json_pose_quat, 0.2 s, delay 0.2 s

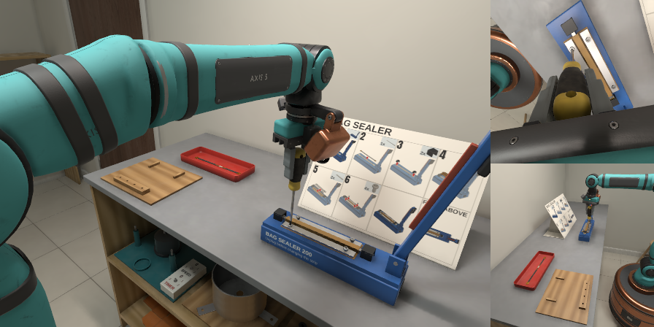R 571 -175 218, 1 0 -100, 81 -58 0, 33. Base. Camera -42 -281 518, 85 32 -42, 36 -93 2
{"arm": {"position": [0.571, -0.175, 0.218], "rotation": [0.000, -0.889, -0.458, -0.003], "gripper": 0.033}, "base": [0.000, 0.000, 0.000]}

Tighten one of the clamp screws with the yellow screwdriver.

{"arm": {"position": [0.570, -0.175, 0.216], "rotation": [-0.002, -0.999, 0.042, -0.002], "gripper": 0.023}}
